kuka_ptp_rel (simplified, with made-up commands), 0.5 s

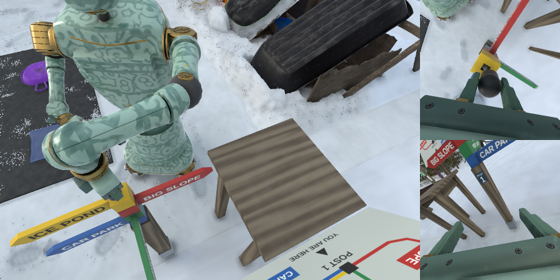R joints -38 32 4 122 -73 35 -95, 310 -215 695, 66 68 -31, 62 -73 -28, 110. L joints 117 14 -84 56 -133 131 134, 637 117 1005, 0 0 -100, 67 74 0, 40. Torso joints 201. Base. Camera 849 369 1565, -56 -2 -83, -5 100 1

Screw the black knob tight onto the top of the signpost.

L: PTP_REL {A1 -0.16, A2 -3.32, A3 0.58, A4 -3.43, A5 -0.78, A6 -0.15, A7 4.49}
L: GRIP(29.9)
